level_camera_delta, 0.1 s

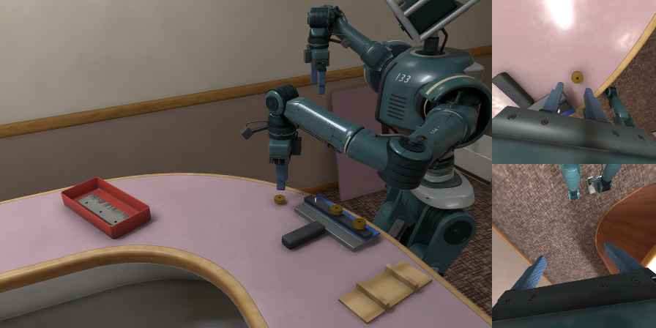R 214 413 1365, 0 100 0, 5 0 -100, 110. L 66 519 928, 0 100 0, 20 0 98, 40. Base. Camera 590, -2 45 89, 100 5 0

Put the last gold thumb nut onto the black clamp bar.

R500499500 L493522507500488501500
